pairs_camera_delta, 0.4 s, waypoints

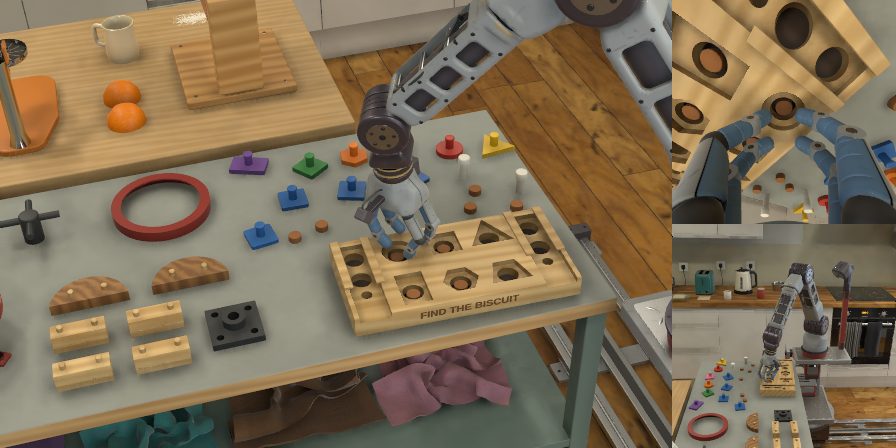R 108 22 1687, 15 68 72, -78 -37 51, 26, tips 18 -21 147, 18 21 147, -18 21 147, -18 -21 147. Base. Camera 1126, -5 -78 -62

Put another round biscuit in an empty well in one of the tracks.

position x=-17 y=-24 z=+0 rotation rx=+0.1 ry=+2.1 rz=+1.7 grip=+13 thumb thumb_x=+0 thumb_y=-7 thumb_z=+0 index index_x=+0 index_y=+7 index_z=+0 middle middle_x=+0 middle_y=+7 middle_z=+0 ring ring_x=+0 ring_y=-7 ring_z=+0
